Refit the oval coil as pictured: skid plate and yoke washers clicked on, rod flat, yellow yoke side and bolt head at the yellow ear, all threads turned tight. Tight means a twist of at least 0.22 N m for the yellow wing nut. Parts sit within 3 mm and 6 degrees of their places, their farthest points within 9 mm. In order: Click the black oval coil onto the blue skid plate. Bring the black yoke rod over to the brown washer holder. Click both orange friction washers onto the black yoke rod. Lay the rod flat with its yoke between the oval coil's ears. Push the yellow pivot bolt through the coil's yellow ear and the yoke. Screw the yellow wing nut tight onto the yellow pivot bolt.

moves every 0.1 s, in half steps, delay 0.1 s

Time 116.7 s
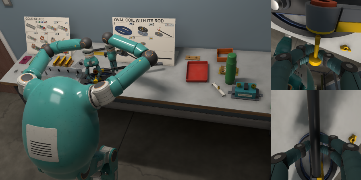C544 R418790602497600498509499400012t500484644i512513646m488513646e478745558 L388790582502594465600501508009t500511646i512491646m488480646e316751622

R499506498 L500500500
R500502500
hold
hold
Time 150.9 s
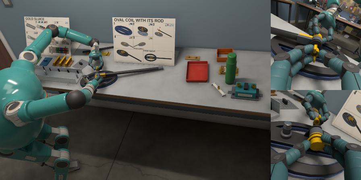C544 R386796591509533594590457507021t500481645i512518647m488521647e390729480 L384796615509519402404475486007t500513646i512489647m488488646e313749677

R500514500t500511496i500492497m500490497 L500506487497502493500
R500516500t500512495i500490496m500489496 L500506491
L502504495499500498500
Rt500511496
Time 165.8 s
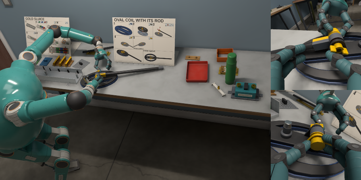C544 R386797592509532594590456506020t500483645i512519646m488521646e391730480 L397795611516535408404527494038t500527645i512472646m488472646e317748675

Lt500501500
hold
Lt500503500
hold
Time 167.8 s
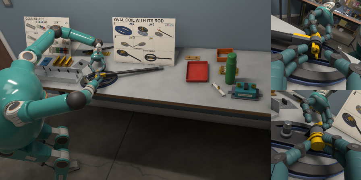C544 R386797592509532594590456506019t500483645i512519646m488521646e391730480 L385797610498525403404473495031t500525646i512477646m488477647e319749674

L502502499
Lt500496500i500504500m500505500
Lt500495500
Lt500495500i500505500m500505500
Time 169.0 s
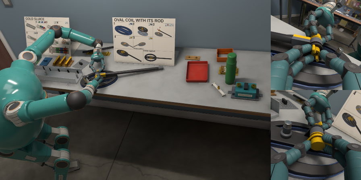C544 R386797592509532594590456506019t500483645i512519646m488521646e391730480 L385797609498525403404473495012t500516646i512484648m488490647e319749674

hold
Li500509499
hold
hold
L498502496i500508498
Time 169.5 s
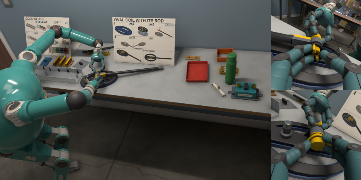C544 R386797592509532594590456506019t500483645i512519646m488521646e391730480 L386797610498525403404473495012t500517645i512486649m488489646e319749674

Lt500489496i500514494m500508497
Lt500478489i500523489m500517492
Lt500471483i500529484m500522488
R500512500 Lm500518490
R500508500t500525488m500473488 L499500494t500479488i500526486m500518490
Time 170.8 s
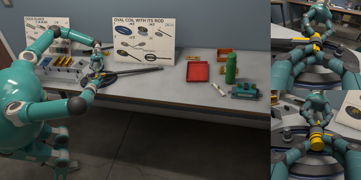C544 R386796591500536593598481508019t500483645i512518646m488521646e391737473 L385797609503526403400496496000t500508641i512490647m488495644e316749675

R501506502497500532500 L497502495502500471500
R500506500497500530500 L497502495501500473500
R498506501497500521500 L498502496501500484500
hold
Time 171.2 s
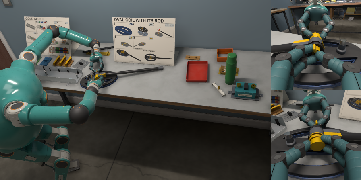C544 R386796591493537593600499508019t500483645i512517646m488520646e391745469 L385797609507526404401513496000t500508641i512489648m488495644e314749676

hold
R499508503498500519500 L498502496499500485500
R501508502497500530500t500526487i500476489 L498502496501500473500
R498508501498502523500 L498502496501500479500
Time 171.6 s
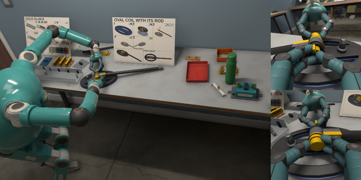C544 R386796592489536592599510508019t500482645i512517645m488520646e391750467 L385797609510525404402522496000t500508641i512488648m488496644e313749677

R498508501 Li500529484m500516491
hold
hold
R498504501t500515494i500488495m500486495 L500500500t500489495i500516494m500508496
R500500500t500501500i500500501m500499500 L499500503t500500499i500501500m500501500
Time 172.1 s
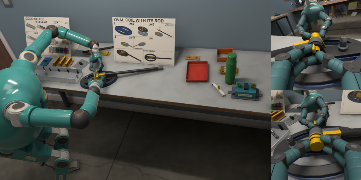C544 R386796592488536593599512508019t500482645i512516645m488520646e390750467 L385797609510525404403524496000t500508642i512488648m488496644e312749677

R500500500498500505500t500499500i500502500m500501500 L500500504t500501500i500499500m500498500
R499500498t500498500i500503500m500502500 Lt500503500i500497500m500497500
Rt500497500i500505500m500503500 Lt500504500i500496499m500496499
R499498498t500491500i500509501m500508500 L500498504t500510502i500489499m500488501
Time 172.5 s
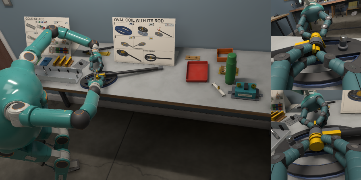C544 R386796591488537592599514507025t500479646i512519646m488523646e390750467 L385797610510525404403525496005t500511642i512485648m488493644e312749677

R500496491t500491500i500509501m500508500 L500498509t500517503i500488499m500484502
R500490480499500498500i500507501m500504500 L499496516501500502500t500513503i500492499m500485502
R502478466500500487500i500504500 L499490522499500512500t500506502
R503464459501500478500t500497500i500505500m500502500 L500484529499498521500t500503501i500498499m500493500
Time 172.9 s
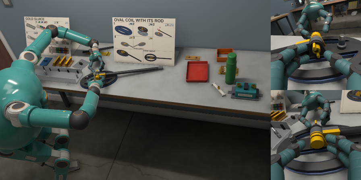C544 R387793587489537592599510507041t500470646i512527647m488530647e389747463 L385796613510525404402522496033t500526645i512475647m488477646e311748677

R501446464500500482500t500496500i500506500m500503500 L498478529497498528500t500508500i500492499m500490500
R502430475501498488500 L498470529498500529500t500508500i500492500
R501428484m500502500 L500452524499500522500i500494500
R499436489i500501500 L500434518500500513500
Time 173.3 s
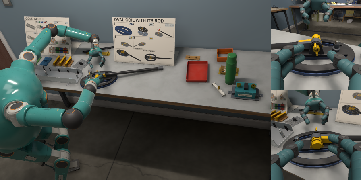C544 R387780581492537592600500508049t500467646i512533647m488532646e386734456 L385789619505526404400502495048t500533645i512468647m488468646e311745677

R499452494500500500500 L499432512
R499470498 L499444507
R502486499 L500460504
L499474503
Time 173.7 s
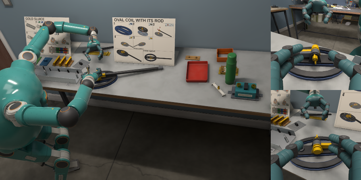C544 R387772580493537592600500508049t500466646i512533646m488532646e385730454 L385777621505526404400500495049t500533645i512467647m488468646e309741677

hold
L500498500
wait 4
L499502498
hold
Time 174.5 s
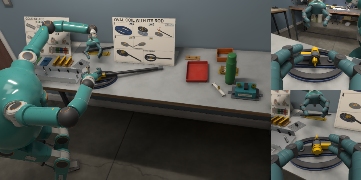C544 R387772580492537592600500508049t500466646i512533646m488532646e385730454 L384775621505526404400500495049t500533645i512467647m488468646e309740677

hold
hold
hold
hold
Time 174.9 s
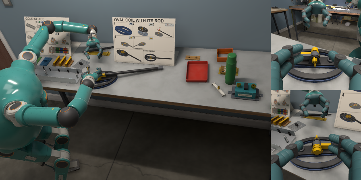C544 R387772580492537592600500508049t500466646i512533646m488532646e385730454 L384775621505526404400500495049t500533645i512467647m488468646e309740677

hold
hold
hold
hold
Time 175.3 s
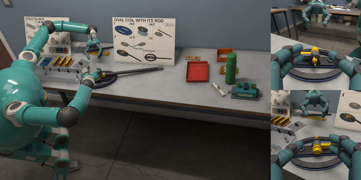C544 R387772580492537592600500508049t500466646i512533646m488532646e385730454 L384775621505526404400500495049t500533645i512467647m488468646e309740677

done
